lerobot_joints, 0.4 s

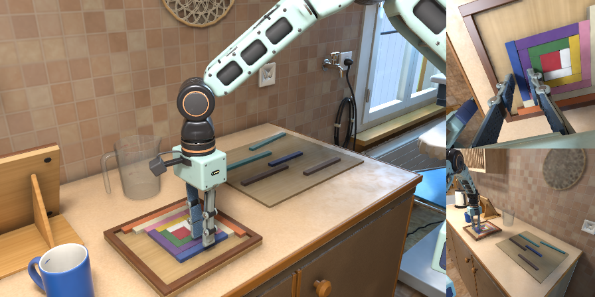R joints -25 43 13 88 -11 50 -38, 490 311 54, 0 0 -100, 99 -17 0, 26. Torso joints 437. Base. Camera 37 783 513, 59 -71 -39, -77 -64 -1
{"j1.pos": -25.2, "j2.pos": 42.9, "j3.pos": 12.9, "j4.pos": 88.2, "j5.pos": -11.5, "j6.pos": 50.3, "j7.pos": -38.3, "grip.pos": 19, "t1.pos": 437.1, "forward.pos": 0.0, "left.pos": 0.0, "turn_left.pos": 0.0}

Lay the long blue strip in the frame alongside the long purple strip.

{"j1.pos": -17.2, "j2.pos": 37.1, "j3.pos": 13.6, "j4.pos": 93.8, "j5.pos": -10.3, "j6.pos": 50.1, "j7.pos": -45.2, "grip.pos": 19, "t1.pos": 437.2, "forward.pos": 0.0, "left.pos": 0.0, "turn_left.pos": 0.0}
